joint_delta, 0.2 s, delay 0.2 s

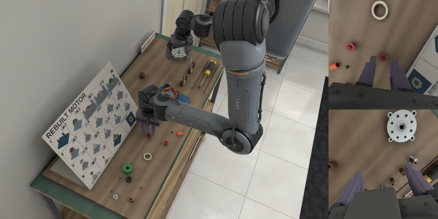R joints -16 10 -16 107 16 -84 41, 346 -225 120, 11 -8 -99, -62 -78 0, 91. L joints -23 6 -9 103 -13 -79 -56, 277 200 63, 0 0 -100, 98 19 0, 32. Torso joints 650. Base. Camera -37 849 1087, 23 -59 -78, -90 -44 6

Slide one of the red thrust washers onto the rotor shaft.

R561390732388423496377500 B500500500
